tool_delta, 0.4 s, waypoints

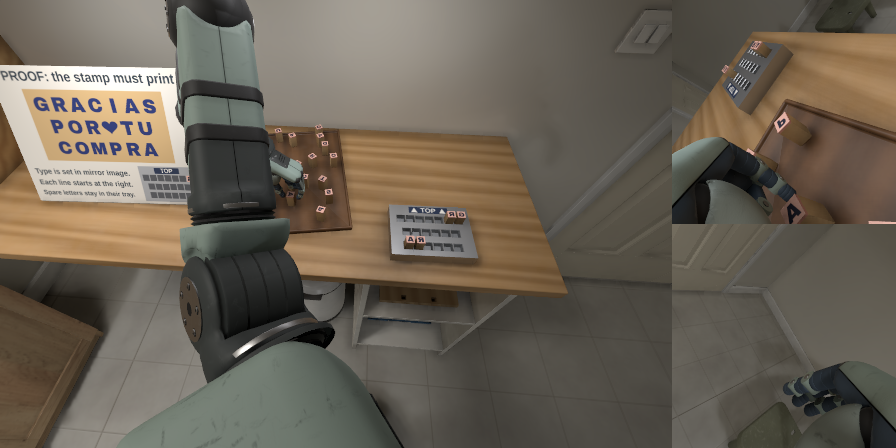R 473 377 -178, 0 100 0, 98 0 20, 81, tips 13 -10 103, 18 89 104, 3 90 105, -11 90 102. L -108 540 471, 0 100 1, -99 0 15, 15, tips 12 -20 104, 13 -58 106, 5 -36 62, -8 -34 55. Base. Head 58 54. Camera 581, 0 81 58, 100 0 0

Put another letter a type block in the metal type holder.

R500500500500500500500 L501499499t500500500i500500500m500500500r500500500 B500500500 E499500
